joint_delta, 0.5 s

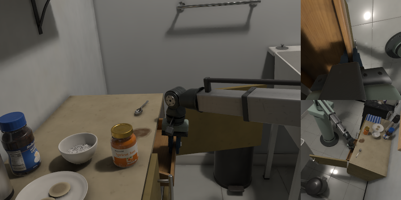R joints 33 82 134 134 3 -78 57, 707 -411 676, 8 0 -100, -100 0 -8, 16. Camera 641 458 1277, 15 -90 -41, -99 -12 -8

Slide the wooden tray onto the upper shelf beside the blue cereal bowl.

R499499501501498496501518
